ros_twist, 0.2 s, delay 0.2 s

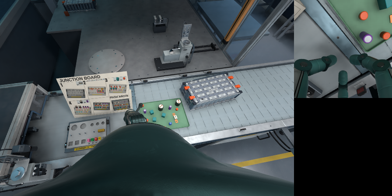R 342 59 81, -1 1 -100, -90 -44 0, 29, tips 0 -22 152, 20 11 152, -20 11 152. Base. Camera 96 -5 844, 50 -4 -87, -8 -100 0

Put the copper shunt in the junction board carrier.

twist: {linear: {x: -0.004, y: -0.213, z: 0.002}, angular: {x: 0.01, y: 0.01, z: -0.82}}
gripper: {position: 0.029}
thumb: {thumb_x: 0.000, thumb_y: 0.000, thumb_z: 0.000}
index: {index_x: 0.000, index_y: 0.000, index_z: 0.000}
middle: {middle_x: 0.000, middle_y: 0.000, middle_z: 0.000}
cmd_vel: {linear: {x: 0.000, y: 0.000}, angular: {z: 0.00}}
